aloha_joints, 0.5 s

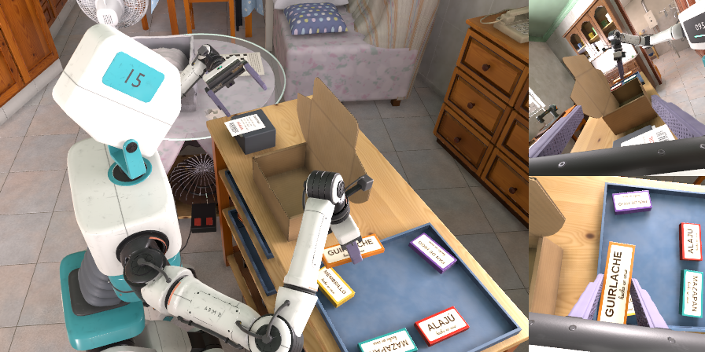R joints 100 57 -67 102 -95 106 47, 506 -310 963, 35 -3 -93, -7 -100 1, 49. L joints 36 51 5 88 -47 91 -76, 456 267 1027, 14 -99 -7, -91 -10 -40, 128. Torso joints 193. Base. Camera 66 -832 1856, 27 65 -71, 92 -38 0
[0.621, 0.896, 0.080, 1.538, -0.815, 1.580, -1.326, 1.00, 1.737, 0.987, -1.169, 1.784, -1.653, 1.846, 0.828, 0.38, 0.193, 0.000, 0.000, 0.000]

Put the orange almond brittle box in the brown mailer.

[0.621, 0.896, 0.080, 1.539, -0.816, 1.579, -1.325, 1.00, 1.982, 0.752, -1.393, 1.812, -1.480, 1.782, 1.112, 0.31, 0.193, 0.000, 0.000, 0.000]
